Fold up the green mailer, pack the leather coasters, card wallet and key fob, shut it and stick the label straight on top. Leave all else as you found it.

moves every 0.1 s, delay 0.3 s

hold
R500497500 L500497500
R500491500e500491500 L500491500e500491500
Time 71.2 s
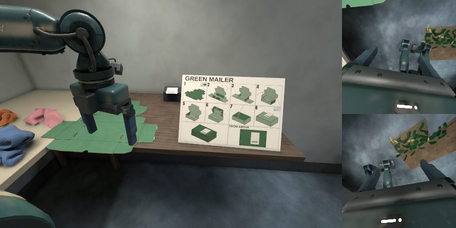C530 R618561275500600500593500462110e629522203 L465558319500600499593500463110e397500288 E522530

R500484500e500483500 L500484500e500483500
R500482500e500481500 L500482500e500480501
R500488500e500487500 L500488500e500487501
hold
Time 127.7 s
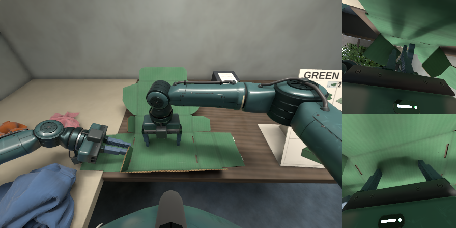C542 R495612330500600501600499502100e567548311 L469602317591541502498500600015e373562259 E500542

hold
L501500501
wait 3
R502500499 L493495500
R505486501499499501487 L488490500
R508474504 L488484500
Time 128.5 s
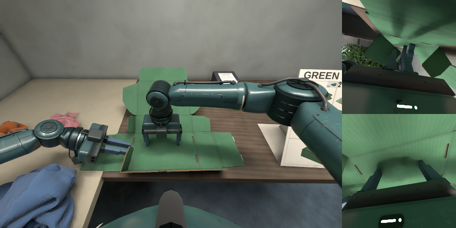C542 R495612330500600501600499502100e567548311 L469601317591541503497500600015e373562259 E500542

R512469506500500502475 L492482499
R519477509500500502500 L496481500
R526485511500500502480e525489496 L499481501501501501500
R530491512500501502500 L504481501503505504500
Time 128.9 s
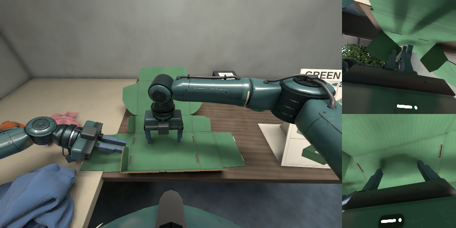C542 R497606330500600500600500503090e569546310 L466597317591541503497500600015e371559256 E500542

R532494513500501503483 L507482501506510507506
R532497512500500503500 L512485502510517511500
R532498512500500502484 L516489504513522514512e516501539
R532498512500500502500 L519494505515524516500
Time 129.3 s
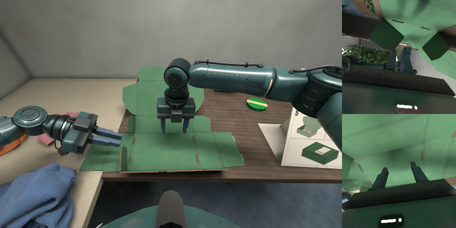C542 R507598334497600500600503502061e579541308 L465589317590543501500498600015e371556256 E500542

R532497512500500503483 L520498505515524517518
R533497512500500503500 L521500504515525517500
R532497514500500502483 L520500505515525516518
R529498517500500502500 L520501505515524516500
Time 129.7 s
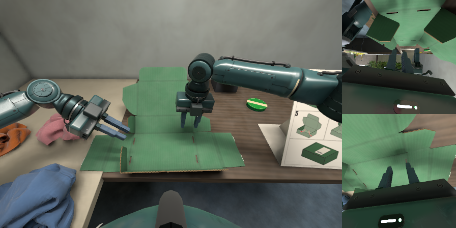C542 R520597339493600500600507502036e590542304 L471584318579560485530483594015e377557271 E500542

R524499522500501502486 L520503505516524516506
R517501527500501502500 L518507504516524516500
R512503531500500502500 L516511504515524517506
R507503530e486500508 L511515503515524517500
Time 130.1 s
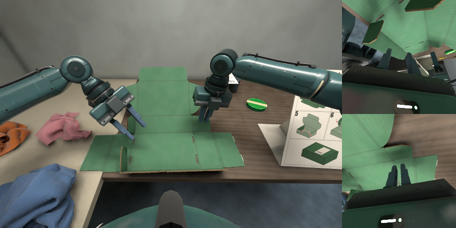C542 R533596345489599500599511502010e599543299 L479584320554581477566476571040e390555289 E500542

R505503526e486496508 L508518502515525516507
R502501516e491498505 L504520501516525516500e515498510
L502521501515523515500e520494511
L502519501511516511500
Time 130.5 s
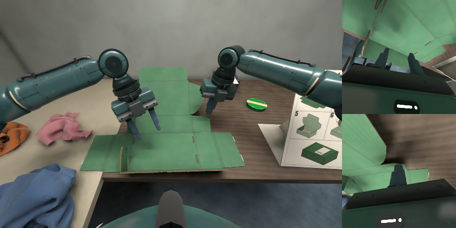C542 R539597357486599499599514502000e596544301 L486589322525595483591483538052e404551301 E500542

L502521501505508506500
L501521501502503502500
L501521501
L501520501
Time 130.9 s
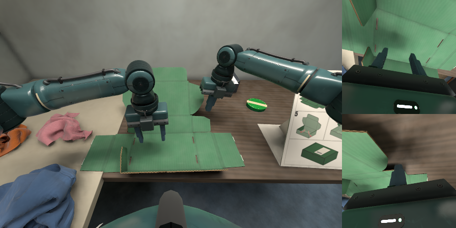C542 R539597361486599500599514502000e594544302 L487597323502600499600498505059e412548305 E500542

L501520501
L500518500
L500516500
L500515500
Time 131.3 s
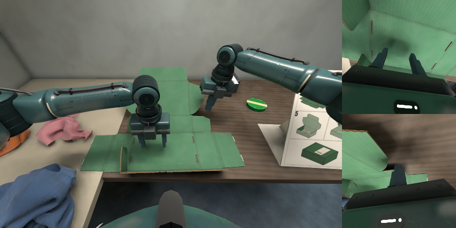C542 R539597361486599500599514502000e594544302 L487606323500600500600500502059e414552305 E500542

L500514500
L500513500
L499513500499500500500
hold
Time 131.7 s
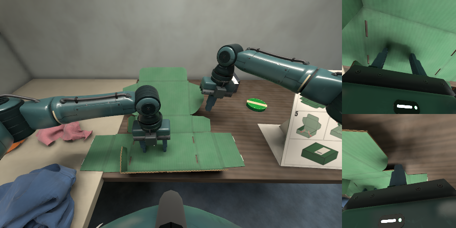C542 R539597361486599500599514502000e594544302 L487612323500600501600500502059e414556305 E500542

hold
hold
hold
R500501502
R500501503
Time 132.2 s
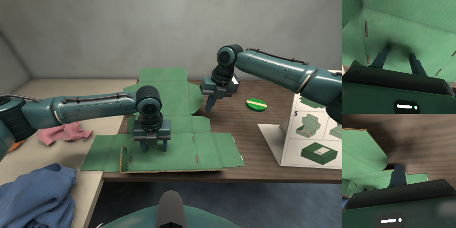C542 R539597361486599500599514502000e594544303 L487612324499600501600501502059e415556306 E500542

hold
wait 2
R499510502
R498518502
R498523502
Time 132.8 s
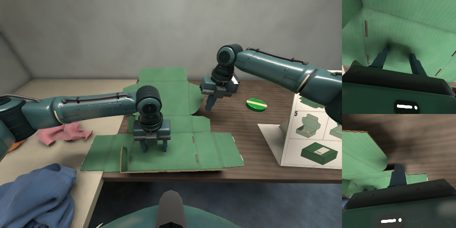C542 R539597361486599500599514502000e593544303 L487612324499600501600501502059e415556306 E500542

R498522502
R497520501
R496517499e498504501
R493508495500500501500
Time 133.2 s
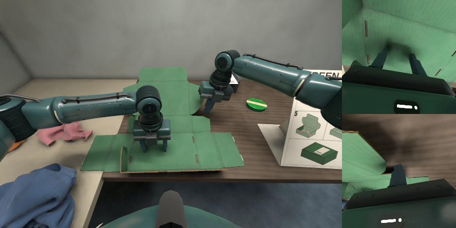C542 R539602362486599500599514502000e593547303 L487612324499600501600501502059e415556306 E500542

R491498491500500503500
R491490490499500506500
R492487490499500508500
R491488488499500509500
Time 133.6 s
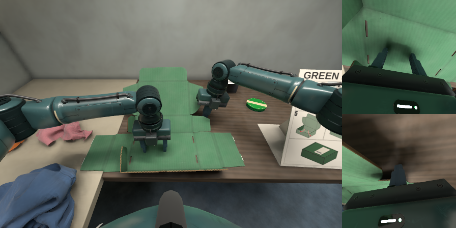C542 R537609361486599500599514502000e592549303 L487612324499600501600501502059e415556306 E500542

R491490487500500509500
R490492485500500509500
R489494484499500509500
R489496483499500508500
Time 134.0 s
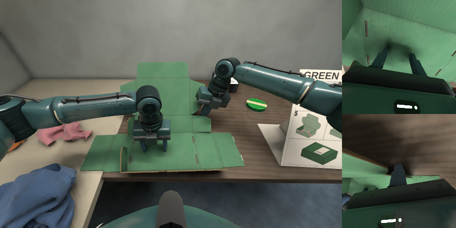C542 R533604356476597500597524502000e597549301 L487612324499600501600501502059e415556306 E500542

R489497484499500508500
R487498486499500509500
R486499489499499509500
R484500492499499510500
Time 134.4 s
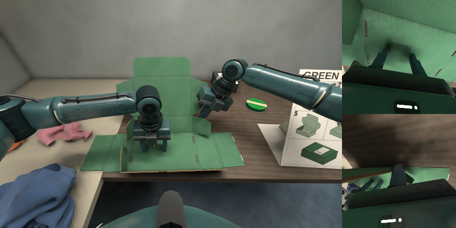C542 R530600349464593500593536502000e603551297 L487612324499600501600501502059e414556306 E500542

R482501496499500511500
R478505499499499511500e497510500
R477509502499499511500e494511502
R484511506499499511500
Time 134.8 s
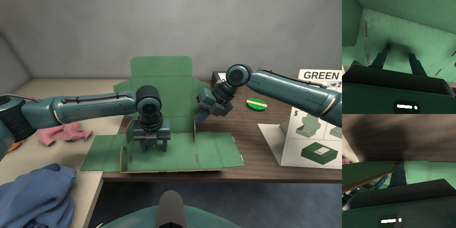C542 R525599345454589500589546502000e606553294 L487612324499600500600501502059e414556306 E500542

R488511507499500511500
R489511508500500510500
R491510507500500509500
R495507505500500506500
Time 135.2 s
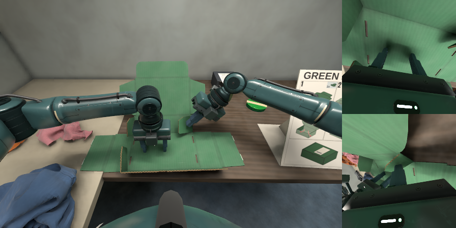C542 R517602345439579499579561502000e605558294 L487612324499600501600501502059e415556306 E500542

R500502502500500501500
R507494496500500492500
R516487492500500484500
R525483492500500480500
